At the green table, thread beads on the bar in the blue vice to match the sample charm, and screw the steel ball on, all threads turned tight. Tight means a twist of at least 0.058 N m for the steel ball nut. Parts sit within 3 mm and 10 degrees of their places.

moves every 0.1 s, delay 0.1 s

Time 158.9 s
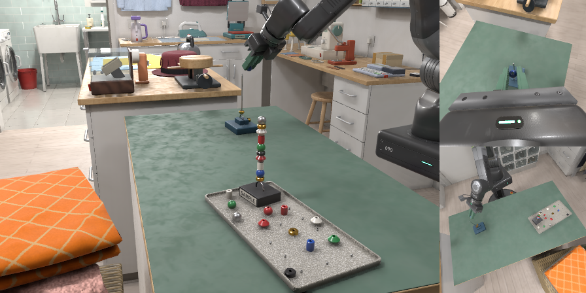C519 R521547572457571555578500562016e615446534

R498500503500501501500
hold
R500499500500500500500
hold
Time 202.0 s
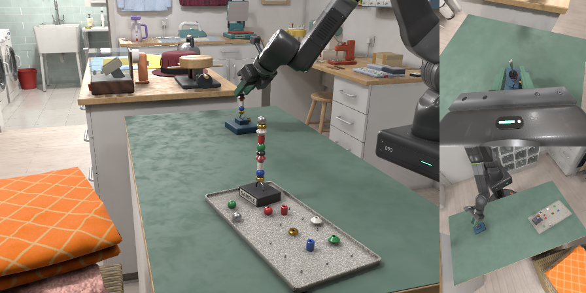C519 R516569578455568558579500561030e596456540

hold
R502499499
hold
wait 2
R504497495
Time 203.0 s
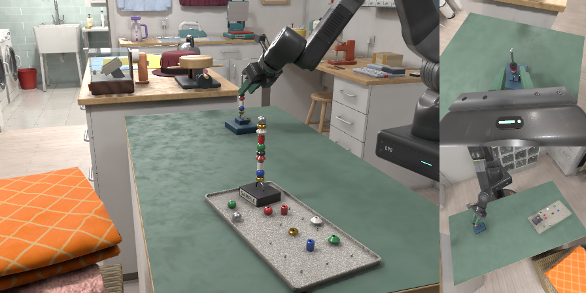C519 R521566571455568558579500562030e599454537

R501485452
R495485449500499500500
R494485448
R493485448500499501500
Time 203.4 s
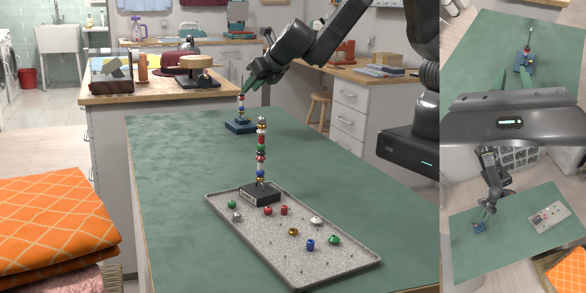C519 R521560550454568557578500563030e605451526

R493485448
R494485449501499500500
R494485449501498500500
R493485449500498500500
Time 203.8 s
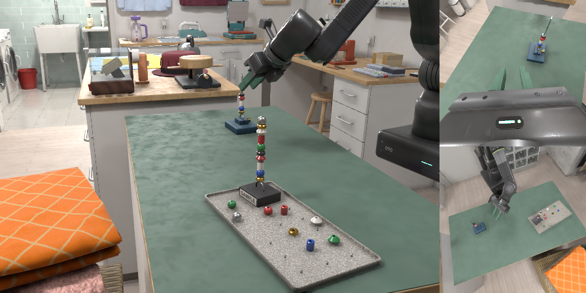C519 R518554527453567557577500564030e608451515

R493485449
R493485449500499500500
R493485449500498501500
R493485449
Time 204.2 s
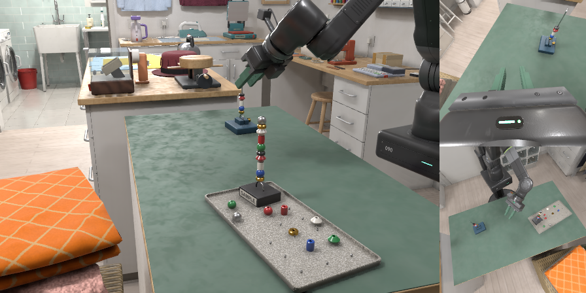C519 R515548507452567556576500565030e609453505

R494485449500499500500
R493486449500498500500
R493488449
R493492449501498501500
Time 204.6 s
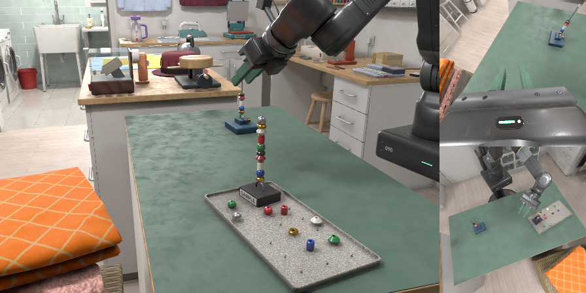C519 R512541481450567555574500567030e608458494

R493498448501498501500
R493506449500497501500
R493514451500497501500
R493524456501497501500
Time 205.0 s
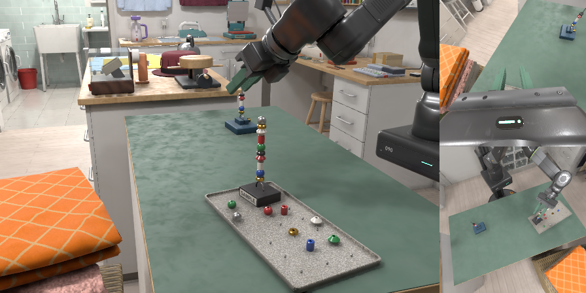C519 R509541461448566554572500569030e605467481

R494534462501496501500
R496542472500496501500
R497547480500496501500
R498550488500496501500
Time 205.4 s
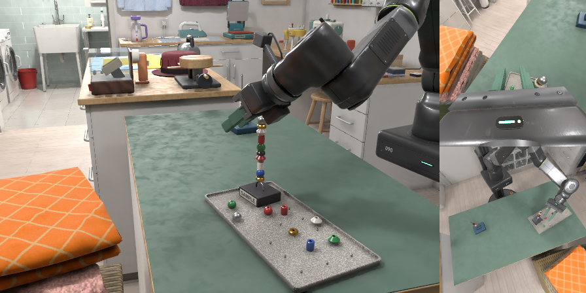C519 R506558443444565552568500573030e601480469

R499550493500496501500
R499545497500497501500
R500538499500498501500
R501528501500498500500
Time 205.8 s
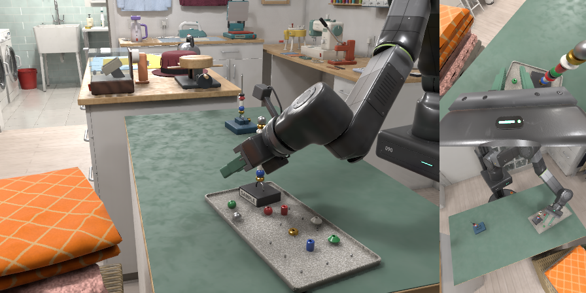C519 R506577439441564550565500576030e597492463

R501519501
R500510501
R500505501
hold
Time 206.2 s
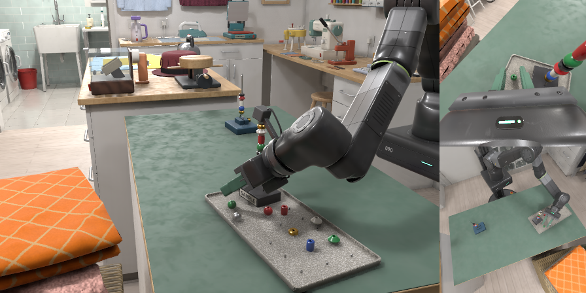C519 R506587439440563549563500577030e595497461

hold
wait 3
R500499502
hold
R500499502
